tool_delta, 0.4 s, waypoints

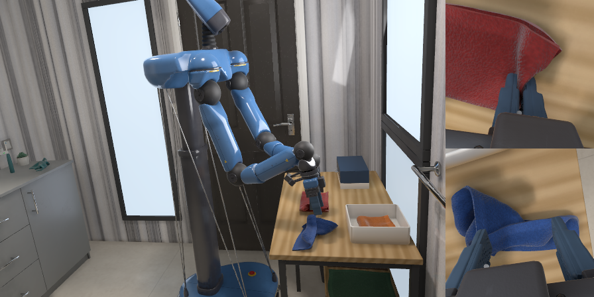R 300 585 1242, 17 98 -11, -33 -5 -94, 70. L 329 677 1456, 4 99 15, -25 16 -95, 8. Base. Camera 712, -3 25 97, 99 11 0

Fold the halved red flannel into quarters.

R499500500500500500500 L500461467481500500498 B500500500
